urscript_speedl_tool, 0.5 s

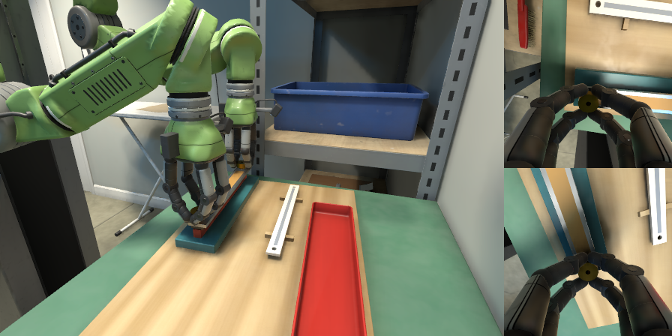R -87 224 387, 0 100 0, 86 0 -52, 0, tips 18 -7 147, 18 7 148, -18 8 147, -18 -8 147. L -25 224 609, 0 100 0, -19 0 -98, 3, tips 19 11 146, 18 -8 147, -18 -7 147, -18 8 147. Base. Camera 297, 0 37 93, 100 1 0

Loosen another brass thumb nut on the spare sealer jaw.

speedl(in_tool([0.000, -0.001, 0.000, 0.01, 0.01, -0.23]), a=5) # right
rq_move(255) # right
set_thumb([0.001, 0.033, -0.018]) # right
set_index([0.000, -0.047, -0.029]) # right
set_middle([0.000, -0.044, -0.026]) # right
set_ring([0.000, 0.044, -0.027]) # right
speedl(in_tool([0.002, 0.000, 0.000, 0.00, 0.00, -0.22]), a=5) # left
rq_move(255) # left
set_thumb([0.000, -0.032, -0.013]) # left
set_index([0.000, 0.038, -0.024]) # left
set_middle([0.000, 0.037, -0.023]) # left
set_ring([0.000, -0.037, -0.023]) # left
set_base([0.000, 0.000, 0.000])
